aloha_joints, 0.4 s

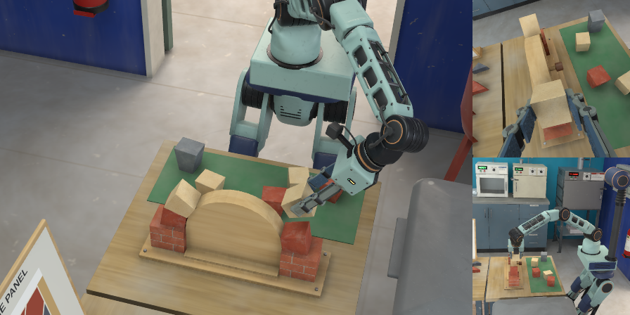R joints -24 54 11 54 -40 96 -53, 597 145 208, -2 -62 -79, -100 2 1, 49. Torso joints 368. Base. Camera 1745 302 1372, -71 -19 -68, -27 96 1
[-0.416, 0.934, 0.197, 0.943, -0.698, 1.680, -0.924, 0.35, 0.368, 0.000, 0.000, 0.000]

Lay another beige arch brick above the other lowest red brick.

[-0.433, 1.013, 0.173, 0.900, -0.733, 1.658, -0.923, 0.29, 0.368, 0.000, 0.000, 0.000]
